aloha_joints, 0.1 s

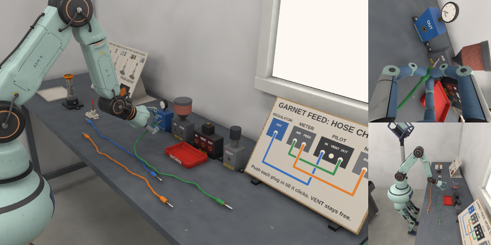R joints -6 30 132 -9 -42 62, 533 91 937, 78 20 -59, 50 -77 40, 10, tips 0 -15 132, 9 5 131, -12 7 132. Torso joints 291. Base. Camera -89 -1036 1533, 51 75 -42, 83 -56 0
[-0.113, 0.515, 2.302, -0.153, -0.734, 1.074, 0.07, 0.000, -0.015, 0.132, 0.009, 0.005, 0.131, -0.012, 0.007, 0.132, 0.291, 0.000, 0.000, 0.000]

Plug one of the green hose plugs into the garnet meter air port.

[-0.151, 0.525, 2.225, 0.041, -0.534, 1.009, 0.00, 0.000, -0.007, 0.126, 0.007, 0.004, 0.131, -0.003, -0.003, 0.123, 0.291, 0.000, 0.000, 0.000]
